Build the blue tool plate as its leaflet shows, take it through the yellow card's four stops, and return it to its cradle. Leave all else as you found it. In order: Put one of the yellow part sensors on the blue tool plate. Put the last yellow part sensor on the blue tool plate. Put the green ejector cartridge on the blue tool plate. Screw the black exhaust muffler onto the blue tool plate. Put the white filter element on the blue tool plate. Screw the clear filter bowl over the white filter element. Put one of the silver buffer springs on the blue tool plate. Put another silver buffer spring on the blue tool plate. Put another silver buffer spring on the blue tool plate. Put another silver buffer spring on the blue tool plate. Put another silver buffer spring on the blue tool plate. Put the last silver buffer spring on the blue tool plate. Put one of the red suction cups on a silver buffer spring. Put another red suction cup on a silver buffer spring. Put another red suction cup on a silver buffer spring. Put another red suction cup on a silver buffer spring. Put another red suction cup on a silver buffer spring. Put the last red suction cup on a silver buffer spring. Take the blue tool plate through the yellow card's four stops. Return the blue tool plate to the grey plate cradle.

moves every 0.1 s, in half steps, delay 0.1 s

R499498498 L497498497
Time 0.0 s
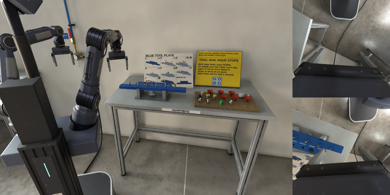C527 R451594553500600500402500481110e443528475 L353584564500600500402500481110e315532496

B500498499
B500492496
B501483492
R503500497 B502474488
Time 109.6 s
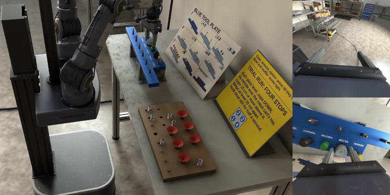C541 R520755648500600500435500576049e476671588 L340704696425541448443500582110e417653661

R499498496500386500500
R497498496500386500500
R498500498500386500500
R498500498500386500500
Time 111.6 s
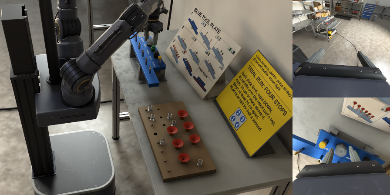C541 R520755647500600500573500432049e498680574 L340704696425541448443500582110e417653661

hold
hold
R499498496500500500463
hold
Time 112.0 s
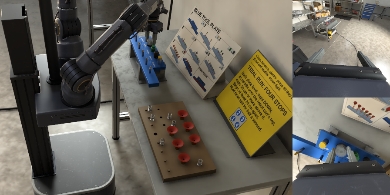C541 R520755648500600500573500432036e498680574 L340704696425541448443500582110e417653661

hold
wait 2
R499498496500516500500
R499500496500536500500
R499500496500570500500
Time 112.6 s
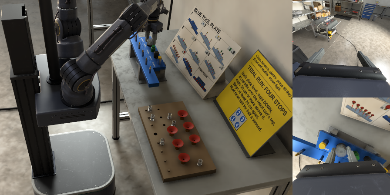C541 R520755648500600500568500426036e497680574 L340704696425541448443500582110e417653661

R499500496500598500500
R499500496500612500500
R499500496500614500500
R499500496500614500500
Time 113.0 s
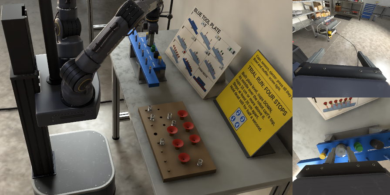C541 R519755648500600500506500400036e494677576 L340704696425541448443500582110e417653661

R499500496500616498500e469482518
R499500496500614498500
R499500496500614500500
R499500496500614500500
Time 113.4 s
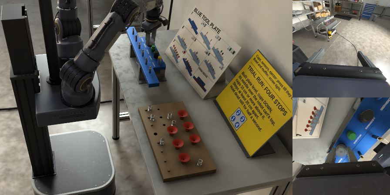C541 R520755648500600500432500427036e489674579 L340704696425541448443500582110e417653661

R499500496500616498500
R499500496500614500500
R499500496500612500500
R499500494498614500500
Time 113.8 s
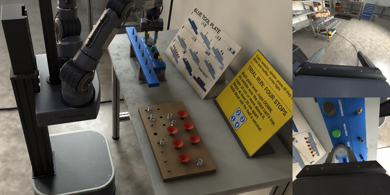C541 R520755648500600500400500501036e484672582 L340704696425541448443500582110e417653661

R499500494498614500500
R499498494500614500500
R497498494500614500500
R497498496498614500500
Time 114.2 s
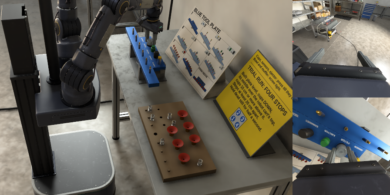C541 R520756648500600501432500574036e478671586 L340704696425541448443500582110e417653661

R497498496500614500500
R497498496500612500500e466502526
R497498496500614500500
R497498496500616500500
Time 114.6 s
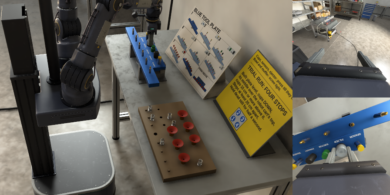C541 R520756648500600500508500600036e472671590 L340704696425541448443500582110e417653661

R497498496500612500500
R497498496500612500500
R497498496500614500500
R499498496500612500500
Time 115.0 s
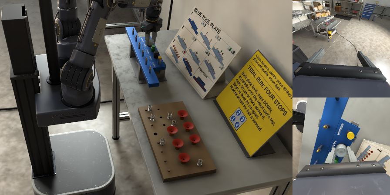C541 R520756648500600500578500563036e466672595 L340704696425541448443500582110e417653661

R499498496500614500500
R499498496500612500500
R499498496500612500500
R499498496500614500500
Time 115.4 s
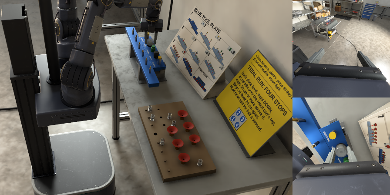C541 R520756648500600500599500486036e461673600 L340704696425541448443500582110e417653661

R499498496500608500500
R499498496500572500500
hold
R500498498
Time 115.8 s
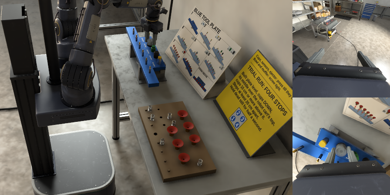C541 R519756647500600500574500433037e457676604 L340704696425541448443500582110e417653661

hold
hold
hold
R500498498500504500511
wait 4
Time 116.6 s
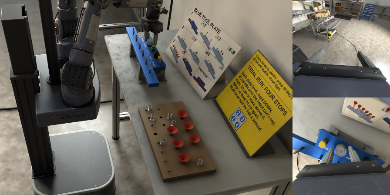C541 R520755647500600500573500432047e457676605 L340704696425541448443500582110e417653661

hold
R498492498
R498482498
R500468498
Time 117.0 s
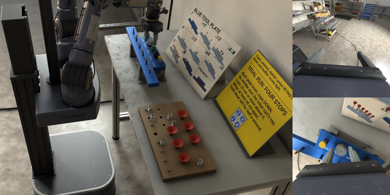C541 R520755647500600500573500431047e457676605 L340704696425541448443500582110e417653661

R500456498
R498458480500494500482e489484486
R499468449500480500500
R497480419500468500500
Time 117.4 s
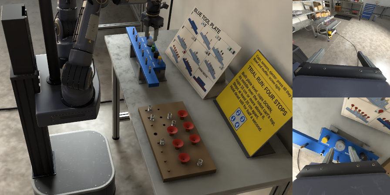C541 R520747645500600500575500434045e457674603 L340704696425541448443500582110e417653661

R500490398500464500500
R500496388500464500500
R500498386500464500500
R499498384500464500500
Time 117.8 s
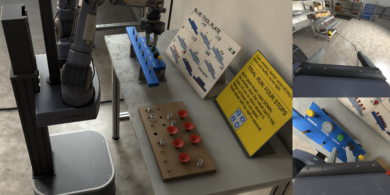C541 R520745625500600500589500455029e454664590 L340704696425541448443500582110e417653661

R499500384500464500500
R499500382500464500500
R499498382500464500500
R499498384498464500500
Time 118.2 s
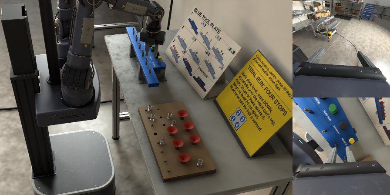C541 R519745601500600501598500480029e454657573 L340704696425541448443500582110e417653661

R500498388498466500500
R500504386500466500500
R500512388500466500500
R501522392498464500500
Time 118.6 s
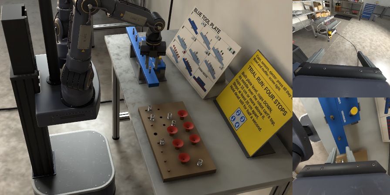C541 R519746577500600501600500505029e454653554 L340704696425541448443500582110e417653661

R501534392498464500500
R499540394500464500500
R499544394500464498500
R499542405500464498500
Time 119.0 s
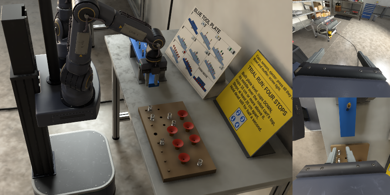C541 R520753555500600501595500531029e455654541 L340704696425541448443500582110e417653661

R499540427498464500500
R500534453498472500500
R500528480
R499520496
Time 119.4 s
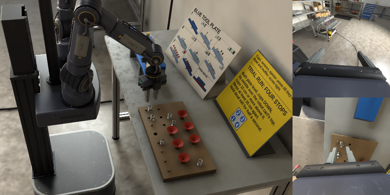C541 R520761542500600500586500551029e458655537 L340704696425541448443500582110e417653661

R500514500500500500500
hold
hold
hold
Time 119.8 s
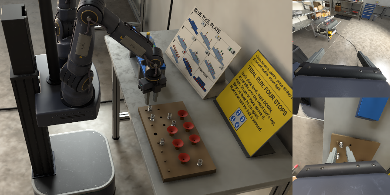C541 R520764542500600500586500551029e460655538 L340704696425541448443500582110e417653661

hold
R498500500
R498500502
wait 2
R500500500
hold
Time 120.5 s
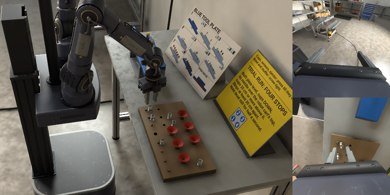C541 R520764542500600500586500551029e460655539 L340704696425541448443500582110e417653661

R500502498
R500510498
R498522498
R500534498
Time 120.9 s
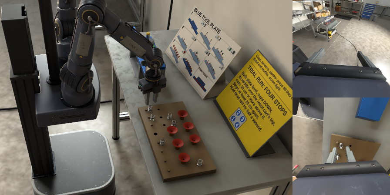C541 R520765542500600500586500551029e461655539 L339704696425541448443500582110e417653661

R498542498
R498536500
R500524500
hold
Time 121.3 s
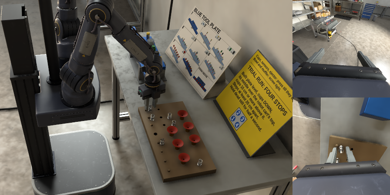C541 R520773542500600500586500551029e467656543 L340704696425541448443500582110e417653661

R498504498
R498500498
R500498498500500500484
R500498498
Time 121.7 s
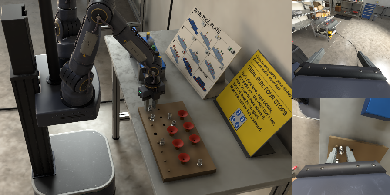C541 R520774542500600500586500551029e468657544 L340704696425541448443500582110e417653661

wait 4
R500500500500500500495
hold
hold
hold
R498486498
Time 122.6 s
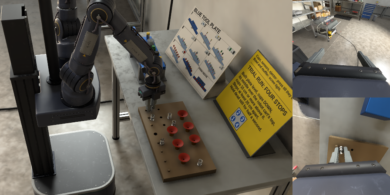C541 R520774542500600500586500551017e468657544 L340704696425541448443500582110e417653661

R498470498
R500452500
R499442504500498500500
R495438519500492500500e455490474
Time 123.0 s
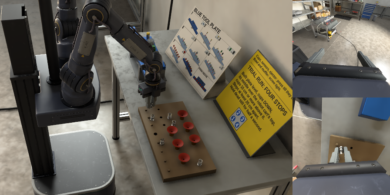C541 R520769542500600500586500551017e464655541 L340704696425541448443500582110e417653661

R491438540500484500500
R488442567500478500500
R485444584500478500500
R482444593500478500500
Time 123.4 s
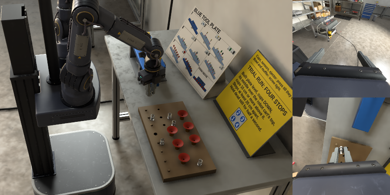C541 R518756550500600500581500559017e455654536 L339704696425541448443500582110e417653661

R482448591500478500500
R481456595500476502500
R481464599500478502500
R480478603500478500500
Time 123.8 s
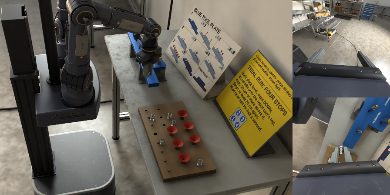C541 R515745570500600500570500571017e452653537 L339704696425541448443500582110e417653661

R479488608502478500500
R481496605502478500500e502500569
R482496603502478500500
R481496605502478500500
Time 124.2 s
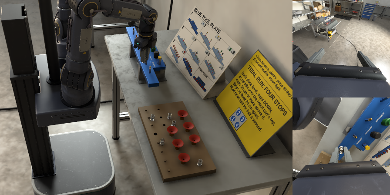C541 R511742592500600499558500582017e453653549 L340704696425541448443500582110e417653661

R481494605502478502500
R481494605500478502500
R481496605500478500500
R479496606502478500500
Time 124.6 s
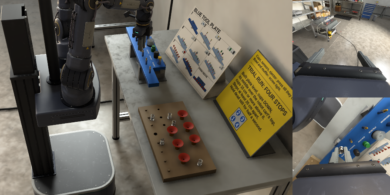C541 R507741614500600499544501590017e454655564 L339704696425541448443500582110e417653661

R480496603502478500500
R481494605502478500500
R480494603502478500500
R481494605502478500500
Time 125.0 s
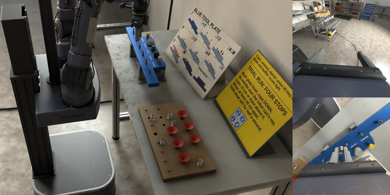C541 R503740636500600499529501596017e456659578 L339704696425541448443500582110e417653661

R481496605500478500500
R480496603500478500500e506548578
R480496601502478500500
R483502584502478500500
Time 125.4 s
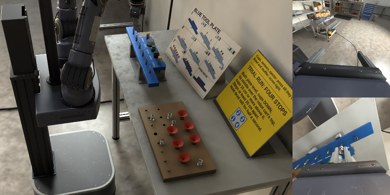C541 R499739659500600499514501599017e458668594 L340704696425541448443500582110e417653661

R489510561502480500500
R494518532502486500500
R498520511
R500516498
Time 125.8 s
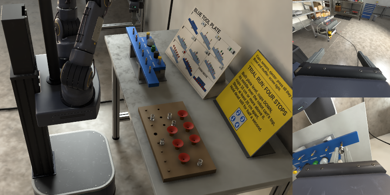C541 R497741673500600500500500600017e460676604 L340704696425541448443500582110e417653661

R499510496
hold
hold
hold
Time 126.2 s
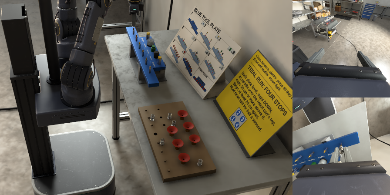C541 R497744673500600500499500600017e460676604 L340704696425541448443500582110e417653661

hold
hold
R499498496
hold
R499498496
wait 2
R500504498
R500512498
R497518496
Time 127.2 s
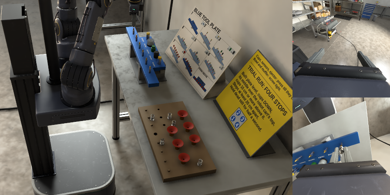C541 R497745673500600500499500600017e460676604 L340704696425541448443500582110e417653661

R497518496
R498520498
R500518498
R500512498
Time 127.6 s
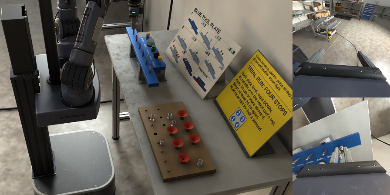C541 R497749673500600500499500600017e460676604 L340704696425541448443500582110e417653661

hold
hold
hold
R499510496
R499522496
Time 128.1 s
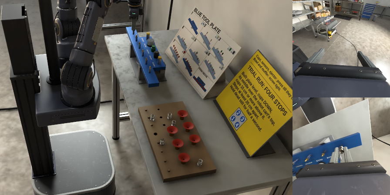C541 R497750673500600500499500600017e460677605 L340704696425541448443500582110e417653661

R500526498
R498520498
R498514498
R498508498500500500510
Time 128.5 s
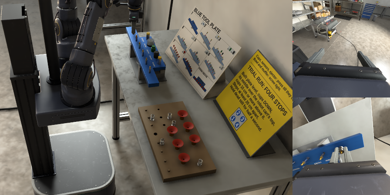C541 R497755673500600500499500600017e460678605 L340704696425541448443500582110e417653661

R500502498
hold
hold
hold
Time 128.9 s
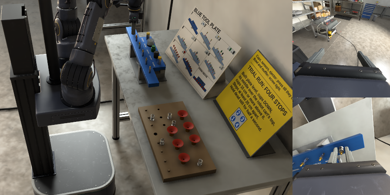C541 R497756673500600500500500600027e460678606 L340704696425541448443500582110e417653661

hold
R498496498
R498486498
R500474498
R499460496
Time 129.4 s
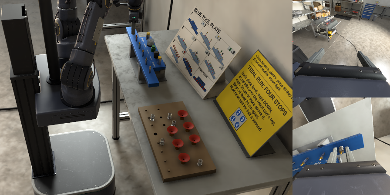C541 R497754673500600500499500600027e460678606 L340704696425541448443500582110e417653661

R501454492500500500503
R504460467500498500500
R510474433500496500500
R515486406500496500500
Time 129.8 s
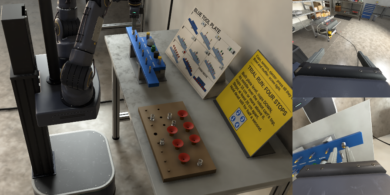C541 R498747668500600500499500600028e460675602 L340704696425541448443500582110e417653661

R518494389500494500500
R519498383500494500500
R519498383500494500500e494458422
R519498383
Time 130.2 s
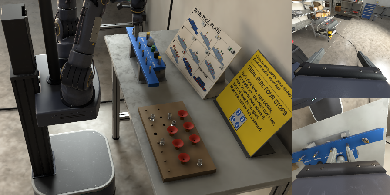C541 R502745646500600500495500600030e459664586 L340704696425541448443500582110e417653661

R520498385498496500500
R521498380498494500500
R519498383498494500500
R520498385500496500500
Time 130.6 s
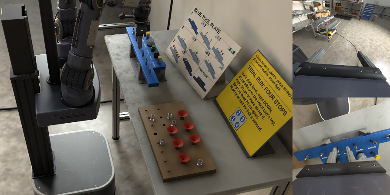C541 R506745622500600500491500600030e459657569 L340704696425541448443500582110e417653661

R521498382500496500500
R519500383500494500500
R519500383498494500500
R519498383498494500500
